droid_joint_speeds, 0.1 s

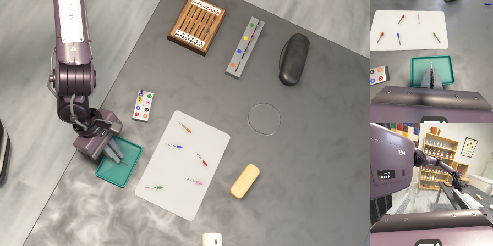R joints 66 60 -61 112 -42 67 -138, 364 -50 279, -49 87 -7, 83 49 27, 110. L joints 45 91 -60 113 -53 -32 -44, 475 480 27, 48 30 -83, 53 -85 0, 4. Torso joints 641. Camera 838 281 1388, -25 27 -93, 45 89 13

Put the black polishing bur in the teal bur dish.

[0.00, 0.01, 0.00, 0.01, 0.00, 0.00, 0.00, 0.00, 0.05, -0.09, 0.05, -0.10, -0.20, 0.09, 0.02, 1.00, 0.000]
